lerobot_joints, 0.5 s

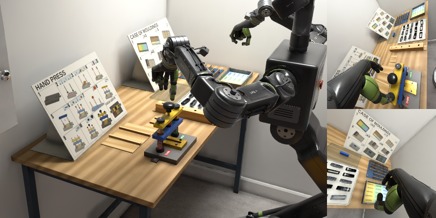R joints 109 98 -77 129 79 -92 48, 345 -423 233, 0 1 -100, 94 -34 0, 15, tips 17 26 106, 17 68 108, 7 44 74, -10 40 66, -21 39 60. L joints 130 77 -107 119 109 -68 -2, 398 261 240, 2 1 -100, -71 70 0, 75, tips 15 -2 124, 24 -92 126, 7 -92 126, -10 -40 66, -22 -39 59. Torso joints 342. Base. Camera -175 1501 828, 39 -81 -43, -90 -44 2
{"right_j1.pos": 108.5, "right_j2.pos": 98.0, "right_j3.pos": -77.1, "right_j4.pos": 129.0, "right_j5.pos": 79.4, "right_j6.pos": -91.6, "right_j7.pos": 47.9, "right_grip.pos": 16, "right_thumb_x.pos": 17.3, "right_thumb_y.pos": 25.7, "right_thumb_z.pos": 106.1, "right_index_x.pos": 17.2, "right_index_y.pos": 67.9, "right_index_z.pos": 108.0, "right_middle_x.pos": 6.6, "right_middle_y.pos": 43.6, "right_middle_z.pos": 74.3, "right_ring_x.pos": -9.7, "right_ring_y.pos": 40.2, "right_ring_z.pos": 65.9, "right_little_x.pos": -21.5, "right_little_y.pos": 39.4, "right_little_z.pos": 59.6, "left_j1.pos": 130.1, "left_j2.pos": 76.9, "left_j3.pos": -107.1, "left_j4.pos": 119.0, "left_j5.pos": 108.7, "left_j6.pos": -67.6, "left_j7.pos": -1.9, "left_grip.pos": 79, "left_thumb_x.pos": 15.2, "left_thumb_y.pos": -1.6, "left_thumb_z.pos": 124.5, "left_index_x.pos": 23.6, "left_index_y.pos": -91.8, "left_index_z.pos": 125.7, "left_middle_x.pos": 6.5, "left_middle_y.pos": -92.1, "left_middle_z.pos": 125.7, "left_ring_x.pos": -9.9, "left_ring_y.pos": -40.4, "left_ring_z.pos": 65.7, "left_little_x.pos": -21.8, "left_little_y.pos": -39.1, "left_little_z.pos": 59.1, "t1.pos": 342.2, "forward.pos": 0.0, "left.pos": 0.0, "turn_left.pos": 0.0}

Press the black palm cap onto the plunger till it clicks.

{"right_j1.pos": 108.5, "right_j2.pos": 98.0, "right_j3.pos": -77.1, "right_j4.pos": 129.0, "right_j5.pos": 79.4, "right_j6.pos": -91.6, "right_j7.pos": 47.9, "right_grip.pos": 15, "right_thumb_x.pos": 16.9, "right_thumb_y.pos": 25.8, "right_thumb_z.pos": 106.6, "right_index_x.pos": 17.3, "right_index_y.pos": 67.7, "right_index_z.pos": 108.0, "right_middle_x.pos": 6.7, "right_middle_y.pos": 43.6, "right_middle_z.pos": 74.0, "right_ring_x.pos": -9.7, "right_ring_y.pos": 40.2, "right_ring_z.pos": 66.0, "right_little_x.pos": -21.3, "right_little_y.pos": 39.2, "right_little_z.pos": 59.7, "left_j1.pos": 131.1, "left_j2.pos": 88.1, "left_j3.pos": -100.4, "left_j4.pos": 104.4, "left_j5.pos": 115.3, "left_j6.pos": -85.3, "left_j7.pos": -23.1, "left_grip.pos": 78, "left_thumb_x.pos": 15.4, "left_thumb_y.pos": -1.5, "left_thumb_z.pos": 124.4, "left_index_x.pos": 23.5, "left_index_y.pos": -91.6, "left_index_z.pos": 125.7, "left_middle_x.pos": 6.7, "left_middle_y.pos": -92.8, "left_middle_z.pos": 125.6, "left_ring_x.pos": -10.0, "left_ring_y.pos": -40.5, "left_ring_z.pos": 65.5, "left_little_x.pos": -21.6, "left_little_y.pos": -39.1, "left_little_z.pos": 59.2, "t1.pos": 342.2, "forward.pos": -0.1, "left.pos": 0.0, "turn_left.pos": 0.0}
